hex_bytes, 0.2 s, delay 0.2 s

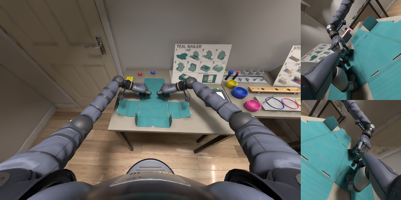R 89 576 472, -29 93 21, -96 -29 -2, 17, tips 17 24 107, 18 69 107, 6 43 74, -10 40 66, -21 39 60. L -36 576 476, 31 93 19, -95 30 10, 17, tips 17 -24 107, 18 -69 107, 6 -43 74, -10 -40 66, -22 -39 60. Base. Head 0 53. Camera 607, 0 80 60, 100 0 0

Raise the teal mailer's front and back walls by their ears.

7F87046F988C8147F3D527FE8107F28008008008008008008008008008008008007FC8FB70078880C7F8D4F800800800800800800800800800800800800800800800800800800800800
